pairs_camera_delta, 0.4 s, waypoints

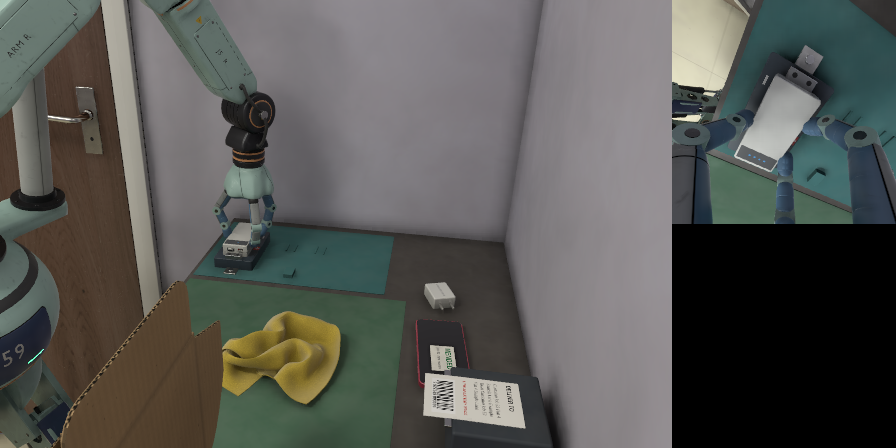R -171 21 1162, -6 90 43, 98 13 -14, 51, tips 0 -43 147, 24 16 145, -25 16 145. Base. Camera 556, 2 -91 -42

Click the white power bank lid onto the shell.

position x=+0 y=+8 z=+4 grip=-15 thumb thumb_x=+0 thumb_y=+18 thumb_z=-4 index index_x=+3 index_y=-10 index_z=-1 middle middle_x=+0 middle_y=-11 middle_z=-2
